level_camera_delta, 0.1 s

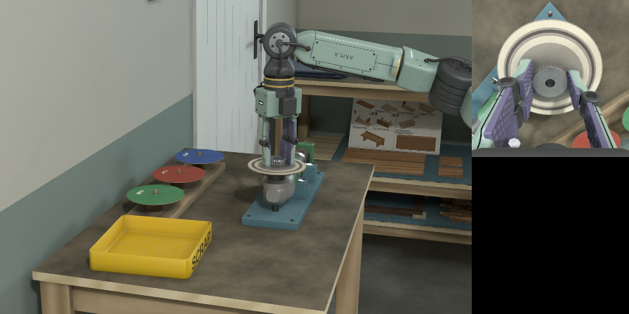R 91 462 1533, 0 100 0, -88 0 -48, 38. Base. Camera 604, 0 29 96, 100 -1 0

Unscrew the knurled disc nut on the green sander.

R499500499500446500491 B500500500
